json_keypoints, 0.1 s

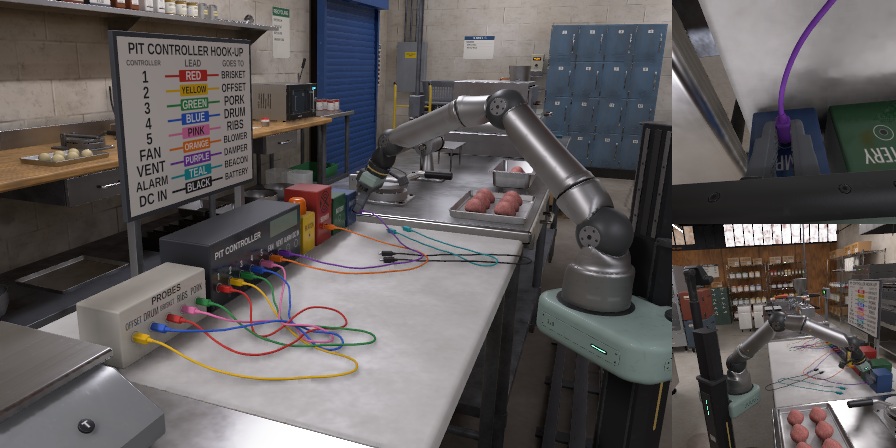R 323 -656 55, 29 -30 -91, 73 69 1, 12. Camera 1083 931 478, -38 -89 -26, -92 39 1
{"arm": {"points": [288.0, -620.2, 164.1, 311.5, -667.3, 55.2, 334.6, -645.5, 55.3]}}

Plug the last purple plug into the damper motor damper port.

{"arm": {"points": [294.9, -625.5, 163.3, 323.8, -669.8, 55.1, 338.3, -656.1, 55.2]}}
